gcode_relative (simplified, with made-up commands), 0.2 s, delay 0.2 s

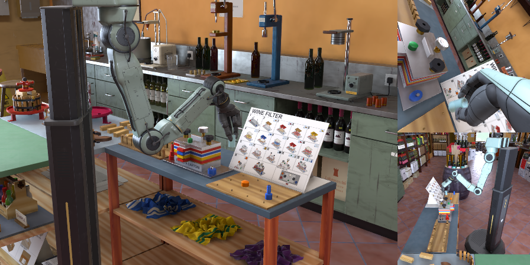R 497 267 179, 23 -14 -96, 35 94 -5, 21, tips 20 35 149, 31 75 150, 9 75 150, -13 51 67. Base. Camera 353 -1784 763, 0 96 -27, 100 0 -1

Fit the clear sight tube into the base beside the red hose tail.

G91 G1 X-25.7 Y42.5 Z17.3 A-0.1 B0.1 C-0.3 S6.1
